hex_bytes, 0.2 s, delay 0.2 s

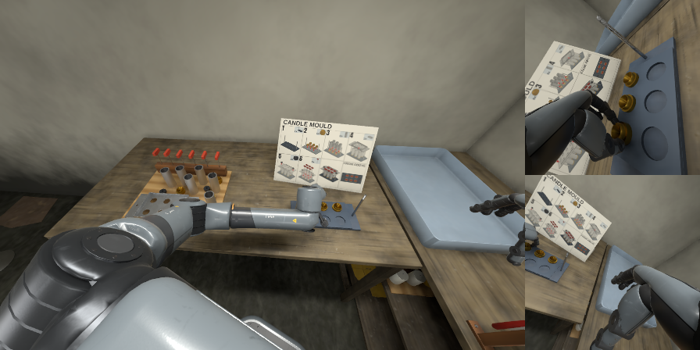R 504 349 182, 1 100 -1, 32 1 95, 96, tips 17 -13 122, 29 106 123, 6 107 125, -18 107 121. L 200 602 446, -16 94 31, -75 9 -65, 14, tips 17 -24 124, 25 -65 125, 6 -45 64, -14 -43 56. Base. Head 27 45. Camera 647, 0 70 71, 100 0 0

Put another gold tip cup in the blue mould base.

80080080080080080000080080080080080080080080080080080080080880980B800800800F187C78F6846813714861800800800800800800800800800800800
